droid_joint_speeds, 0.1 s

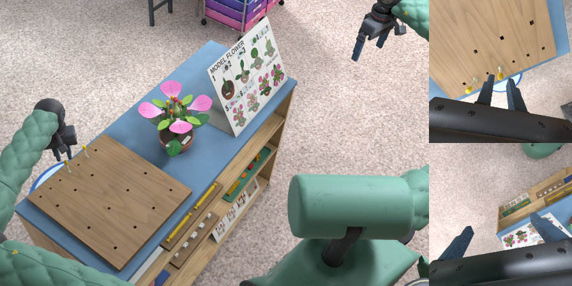R joints 38 102 -13 112 -71 110 -160, 494 -651 429, 0 0 -100, 0 100 0, 110. L joints 101 40 -110 85 100 -78 21, 898 263 118, 0 0 -100, 36 93 1, 24. Torso joints 616. Camera -77 450 1293, 48 -42 -77, -60 -80 5

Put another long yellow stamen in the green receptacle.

[-0.04, -0.02, 0.08, -0.02, 0.01, 0.04, 0.01, 0.00, 0.06, -0.02, -0.12, 0.00, 0.06, 0.08, -0.01, 0.78, -0.017]
